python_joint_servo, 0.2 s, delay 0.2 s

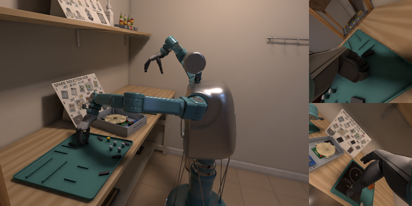R joints 154 36 -85 110 104 -98 75, 424 -121 330, 0 0 -100, 100 0 0, 96, tips 15 -12 123, 21 106 124, 4 106 125. L joints 114 34 -114 67 73 -97 121, 633 390 19, 0 3 -100, 1 -100 -3, 25, tips 15 -27 124, 24 -67 125, 6 -67 126. Torso joints 191. Base. Camera 82 1102 529, 24 -92 -32, -96 -27 6
right.servo_j([2.681, 0.628, -1.484, 1.915, 1.819, -1.712, 1.313])
right.gripper.move(0.096)
right.move_thumb(0.015, -0.012, 0.123)
right.move_index(0.021, 0.106, 0.124)
right.move_middle(0.004, 0.106, 0.125)
left.servo_j([1.996, 0.594, -1.994, 1.163, 1.266, -1.696, 2.116])
left.gripper.move(0.025)
left.move_thumb(0.015, -0.027, 0.124)
left.move_index(0.024, -0.067, 0.125)
left.move_middle(0.006, -0.067, 0.126)
torso.move(0.191)
base.move(0.000, 0.000, 0.000)

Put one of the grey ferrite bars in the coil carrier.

right.servo_j([2.681, 0.627, -1.484, 1.914, 1.818, -1.713, 1.313])
left.servo_j([1.994, 0.594, -1.995, 1.161, 1.266, -1.695, 2.115])
left.gripper.move(0.012)
left.move_thumb(0.015, -0.033, 0.124)
left.move_index(0.024, -0.059, 0.125)
left.move_middle(0.006, -0.057, 0.126)
